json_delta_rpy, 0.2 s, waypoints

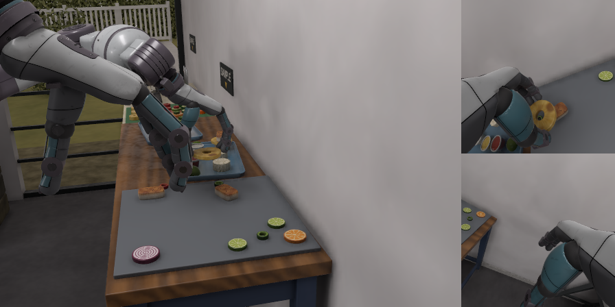R 582 -329 312, 1 0 -100, 100 0 1, 119, tips 21 -14 152, 30 130 154, 6 130 155. L 702 255 146, 0 0 -100, -93 -36 0, 68, tips 21 -12 153, 34 -101 155, 9 -101 154. Camera 679 -805 496, 7 94 -33, 100 -9 -3

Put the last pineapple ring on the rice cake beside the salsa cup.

{"right": {"position": {"x": -0.1, "y": -0.2, "z": 0.2}, "thumb": {"thumb_x": -0.1, "thumb_y": 0.1, "thumb_z": 0.0}, "index": {"index_x": 0.0, "index_y": -0.1, "index_z": 0.0}}, "left": {"position": {"x": 8.3, "y": 32.2, "z": 0.0}, "rotation": {"roll": 0.5, "pitch": -0.2, "yaw": 9.5}, "grip": 0.55, "thumb": {"thumb_x": 0.0, "thumb_y": -2.4, "thumb_z": 0.0}, "index": {"index_x": -0.2, "index_y": 1.0, "index_z": 0.0}, "middle": {"middle_x": 0.0, "middle_y": 0.6, "middle_z": 0.1}}}
